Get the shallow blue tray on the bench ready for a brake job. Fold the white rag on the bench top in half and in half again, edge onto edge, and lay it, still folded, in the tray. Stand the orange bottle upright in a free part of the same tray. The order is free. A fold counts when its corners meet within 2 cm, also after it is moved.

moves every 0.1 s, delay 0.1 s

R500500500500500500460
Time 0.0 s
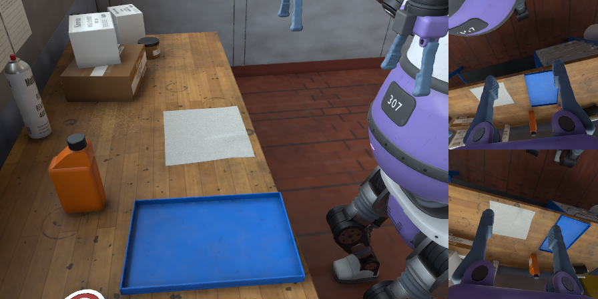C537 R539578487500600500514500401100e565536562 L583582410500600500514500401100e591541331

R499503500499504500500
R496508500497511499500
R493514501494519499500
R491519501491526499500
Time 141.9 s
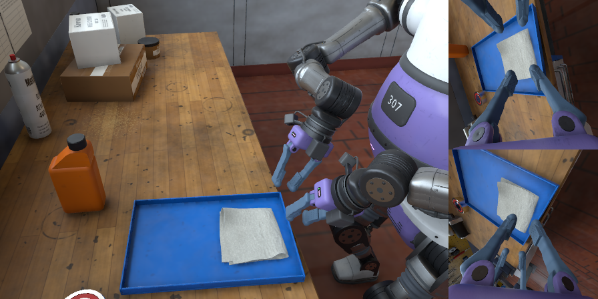C537 R529639398456587477587547511025e556609489 L533638375453579538588547511025e622577308

R500500500 L488506499494499492500e475497507
L481509499491497488500e463494512
L477510498489496485500
L476510498488496484500
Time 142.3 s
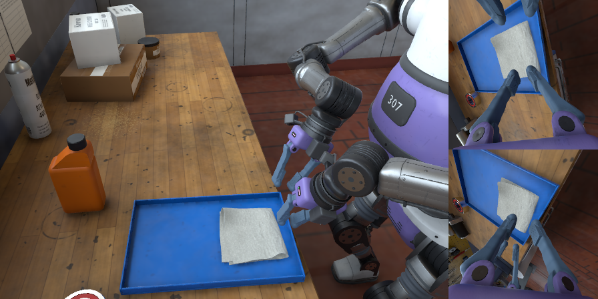C537 R529639398456587477587547511025e556609489 L527641375464589529593535510014e612576311

L476511498488496484500
L476510498488496484500
L477511498488496484500
L477519498490497486500
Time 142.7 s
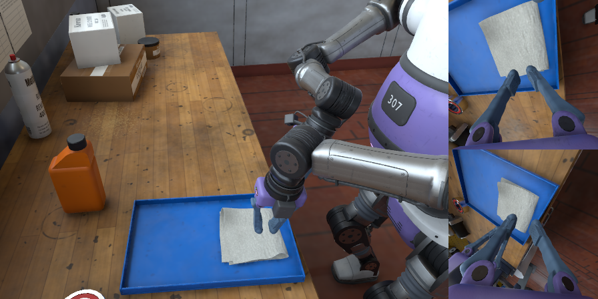C537 R529639398456587477587547511025e556609489 L516646374487599510599512511014e591574324

L479527498492497490500
L485527498495498495500
L492523498
L496516499
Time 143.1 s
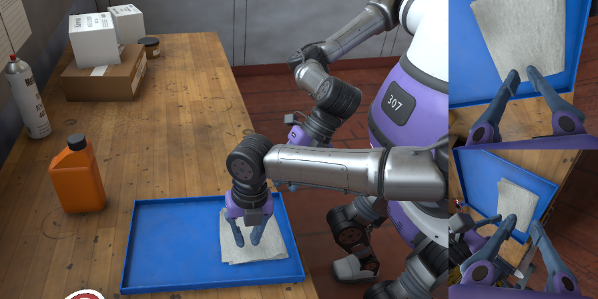C537 R529639398456587477587547511025e556609489 L508658373501600500599499514014e577580339

L498511499
L498506499
L497502499
L495500500
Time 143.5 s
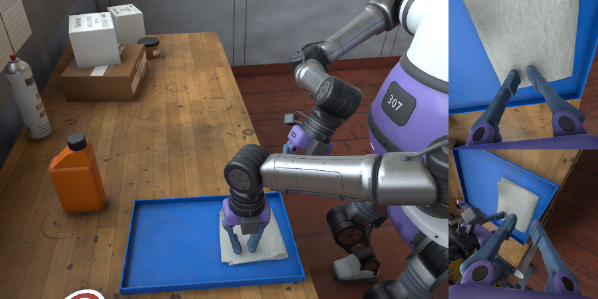C537 R529639398456587477587547511025e556609489 L507661373500600500599500514014e576581340

L495500500
L494500499
L495500499
L497500500
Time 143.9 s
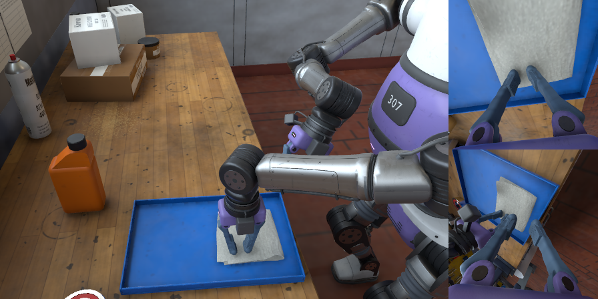C537 R529639398456587477587547511025e556609489 L505661373500600500599500514014e575582342

hold
hold
hold
L500494500
L499488502
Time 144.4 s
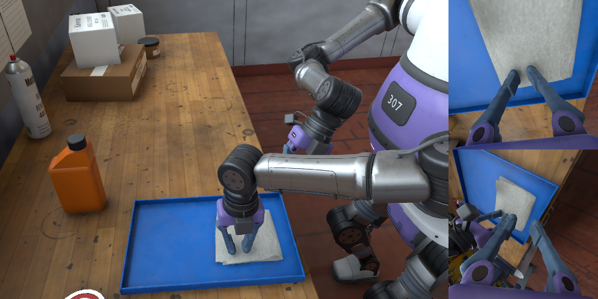C537 R529639398456587477587547511025e556609489 L504661373500600500599500514014e575581342

L495489514
L492494527
L490495533
L490496532
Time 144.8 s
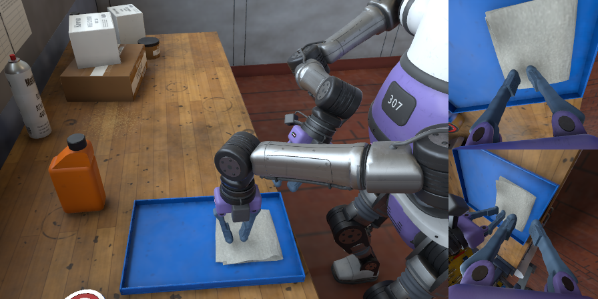C537 R529639398456587477587547511025e556609489 L502657379500600500599500514014e572580346

L492502530
L495508528
L497509524
L497507519
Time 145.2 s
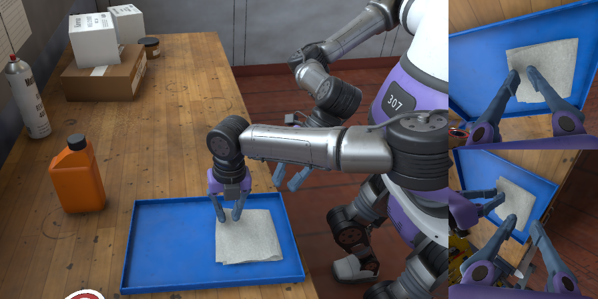C537 R529639398456587477587547511025e556609489 L499658394500600500599500514014e567582358

L498505515
L498504512
L499504507
L499504504
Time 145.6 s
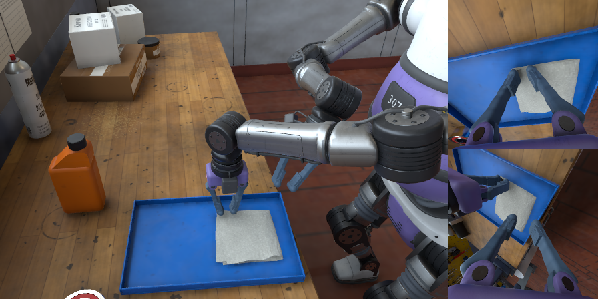C537 R529639398456587477587547511025e556609489 L498660400500600500599500514014e565584362

L500503501
hold
L500500500
hold
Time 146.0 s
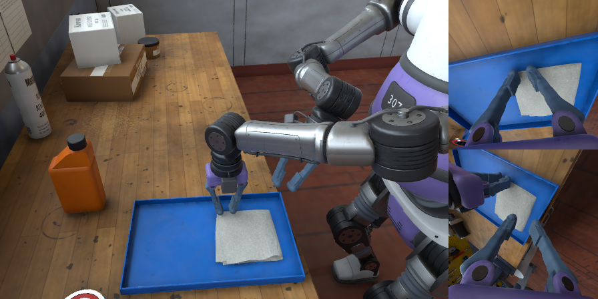C537 R529639398456587477587547511025e556609489 L498661401500600500599500514014e565584363

L500498500
R499500501500500499500 L501491497500500499500
R498501502499500498540 L501483492500500498540
R494504505497500495540 L502483478501500496540
R492507508495499491540 L504487465501501493540
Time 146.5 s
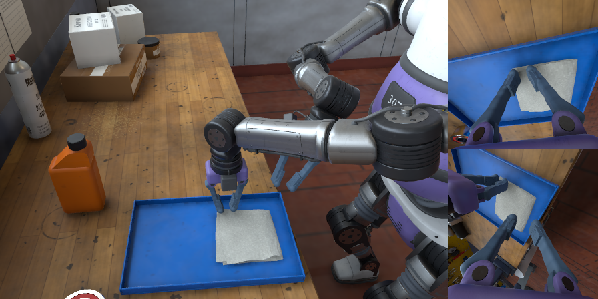C537 R529639399458588476589545510025e556610491 L498656398502600500599498514022e566581360

R490509510494499488540 L505491460501501491537
R489509509493500487522 L505493460502501491500
R486509506492500487500 L503495462501501492500
R481510502491499486500 L501497467501501493500
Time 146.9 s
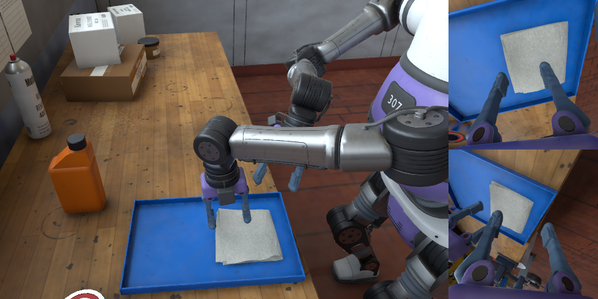C537 R525643403472591469595532508074e556612496 L500652383513599502598487512069e567581356

R475513495491499485500 L498500477
R471514488492499485500 L496505485
R472517486492499486500 L495509489
R476521488493500489500 L495511492
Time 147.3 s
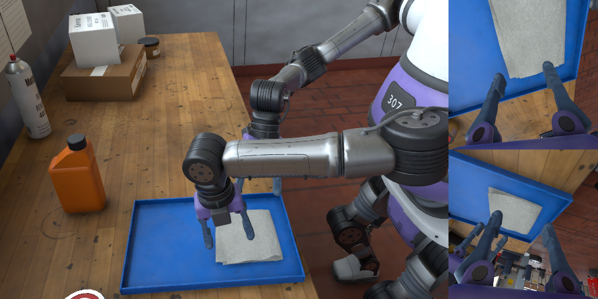C537 R512649400496589455600507506074e556610491 L499653371519598503597481511070e566583359

R486521493496500494500 L497511496
R496519498 L500511499
R500515500 L500510500
R500512500 L500508500
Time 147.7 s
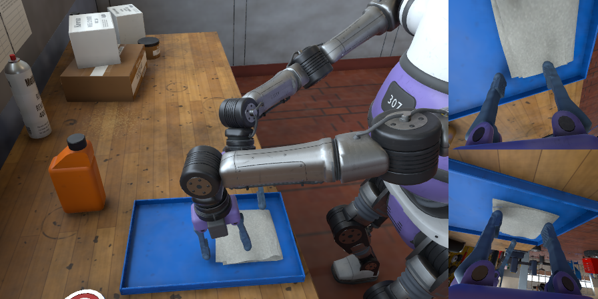C537 R507658398504587450600499507074e558609486 L498658369519598503597481511070e565586363

R500507500 L503505501
L506502501
L507500501
L508500501
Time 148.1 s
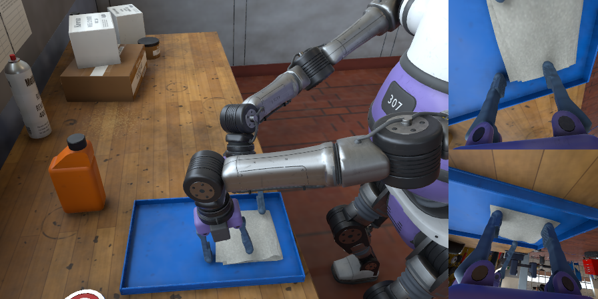C537 R507660398503587450600500506074e558610486 L500660369519598503598481511070e566586360

L508500501
L507500501500500499500
L506500501
L506500501
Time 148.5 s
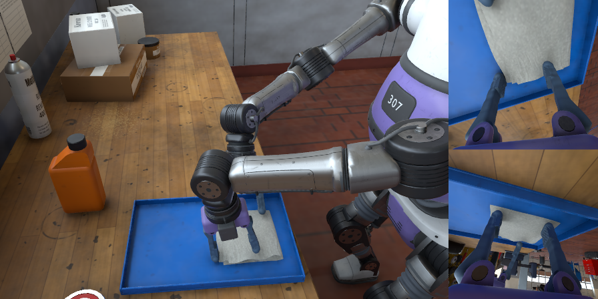C537 R507660398503587450600500506074e558610486 L503660370519598502597480511070e568585355

hold
L501500500
hold
hold
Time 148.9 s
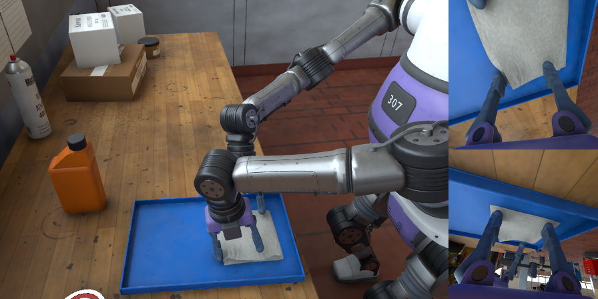C537 R507660398503587450600500506074e558610486 L505660370520598502597480511070e569585353

L494500498500501501500
L489500498
L488499499
L490497498
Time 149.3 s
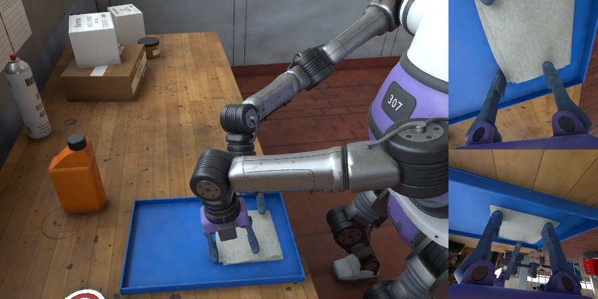C537 R507660398503587450600500506074e558610486 L501659370519598502598481510070e567585357

L495491497
L500486496
L501490497
L501497499
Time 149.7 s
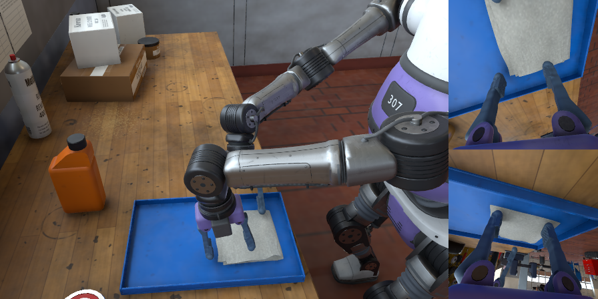C537 R507660398503587450600500506074e558610486 L500655368519598502598481510070e567584357

hold
hold
L506506502
L511511503
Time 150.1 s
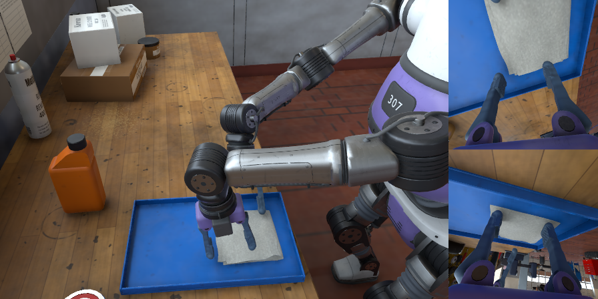C537 R507660398503587450600500506074e558610486 L501656369519598502598481510070e568583355

L509511502
L504509501
L501507500
L500505500
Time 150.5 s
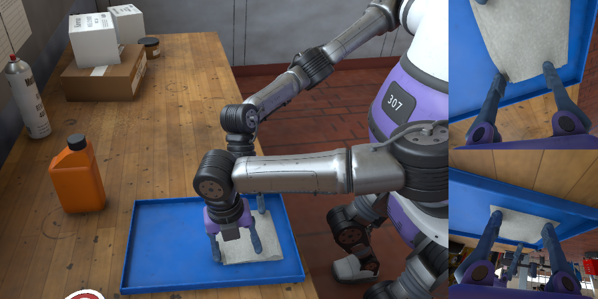C537 R507660398503587450600500506074e558610486 L504660369519598502598481510070e569585353

L501504500
R500502500500501500500
R500502501500503500500 L502503500
R500502502500504499500 L503503500e501497498
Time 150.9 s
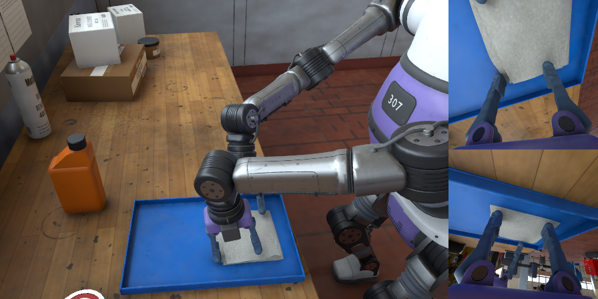C537 R508660398502587450600500504074e558610487 L504660369518598502598482510070e570585352

R500502502500505499500 L504503500
R500502502501505500500 L504503500
R499502502501504500500 L504503500
R499502502500504499500 L504503500
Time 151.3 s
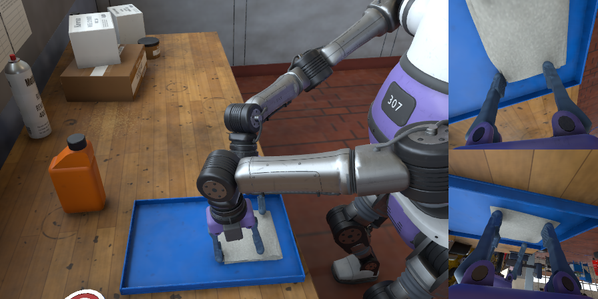C537 R508660398499587450600500499074e558612488 L505660369518598502598482510070e570584351

hold
hold
R500502501501501500500
hold
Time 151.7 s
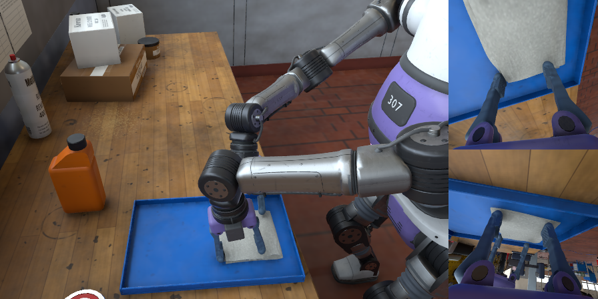C537 R507660399498586450600500496074e558613489 L505660370518598502598482510070e570584350

hold
L502500500499500498500
L501495500499500497500
L495486498
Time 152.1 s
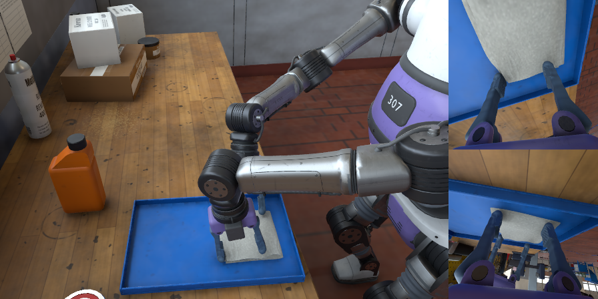C537 R507660399498587450600500495074e558613489 L506659370519598501598481510070e570583350

L491479497
L493485499
hold
hold
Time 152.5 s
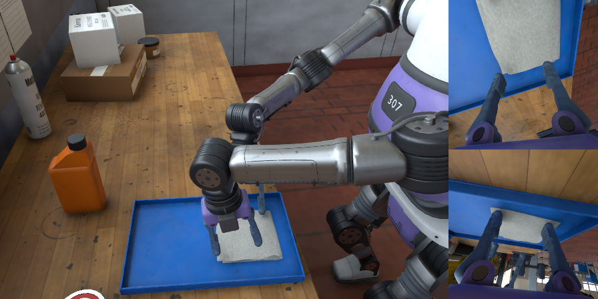C537 R507660399498587450600500495074e558613489 L503653369520598501597480511070e569581353

hold
R500498501
R500492500
R499483498
R500477496
